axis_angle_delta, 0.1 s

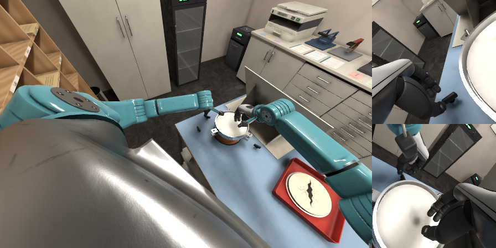R 530 93 120, -1 -1 -100, 67 74 -1, 20, tips 15 29 124, 21 64 125, 4 64 125. L 519 271 57, 0 0 -100, -91 -42 0, 20, tips 15 -30 124, 21 -64 126, 4 -64 125. Base. Camera 96 48 613, 42 38 -82, 67 -74 0

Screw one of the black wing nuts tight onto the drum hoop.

right position: 0.0 0.0 0.0; gripper: 2.0; thumb: 0.0 0.0 0.0; index: 0.0 0.0 0.0; middle: 0.0 0.0 0.0
left position: 0.3 -0.9 -1.3; rotation: -0.07 0.07 -1.00 5.0; gripper: 2.0; thumb: 0.0 0.0 0.0; index: 0.0 0.0 0.0; middle: 0.0 0.0 0.0
base: 0.0 0.0 0.0
